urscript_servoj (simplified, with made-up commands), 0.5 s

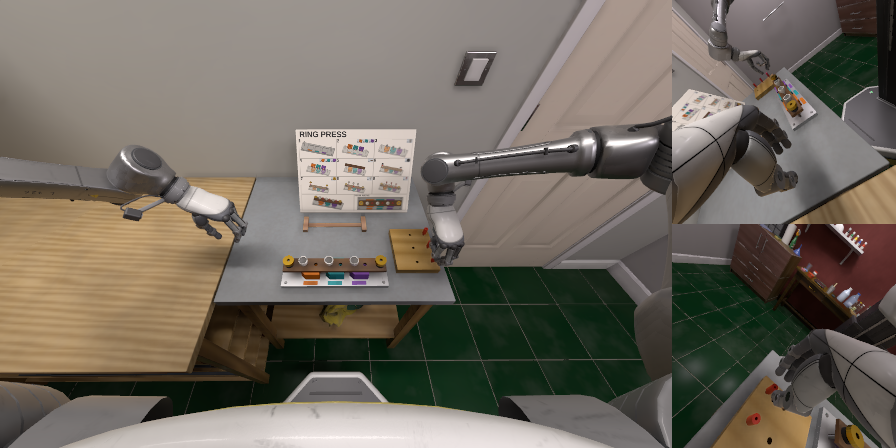R joints 82 62 -95 114 117 -88 -129, 473 -284 77, 1 0 -100, -98 -17 -1, 22, tips 16 32 134, 25 70 135, 7 70 135, -11 43 71. L joints 91 83 -123 106 -30 39 83, 497 293 122, 0 0 -100, -1 100 0, 35, tips 14 -25 134, 26 -77 135, 7 -76 135, -11 -43 71. Torso joints 711. Base. Head 0 50. Camera 133 1 605, 64 0 -77, 0 -100 0
right: servoj([1.4328, 1.0863, -1.6647, 1.9850, 2.0419, -1.5337, -2.2570])
right: rq_move(202)
right: set_thumb([0.016, 0.032, 0.134])
right: set_index([0.025, 0.070, 0.135])
right: set_middle([0.007, 0.070, 0.135])
right: set_ring([-0.011, 0.043, 0.071])
left: servoj([1.5831, 1.4501, -2.1458, 1.8496, -0.5154, 0.6799, 1.4479])
left: rq_move(169)
left: set_thumb([0.014, -0.025, 0.134])
left: set_index([0.026, -0.077, 0.135])
left: set_middle([0.007, -0.076, 0.135])
left: set_ring([-0.011, -0.043, 0.071])
set_torso([0.711])
set_base([0.000, 0.000, 0.0000])
set_head([-0.0012, 0.8689])

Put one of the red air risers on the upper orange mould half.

right: servoj([1.3968, 1.0596, -1.6755, 1.9607, 2.0049, -1.5170, -2.2585])
right: rq_move(216)
right: set_thumb([0.017, 0.036, 0.135])
right: set_index([0.025, 0.065, 0.135])
right: set_middle([0.007, 0.066, 0.136])
right: set_ring([-0.011, 0.044, 0.072])
left: set_index([0.026, -0.077, 0.136])
left: set_ring([-0.011, -0.043, 0.070])
set_base([0.000, 0.000, 0.0006])
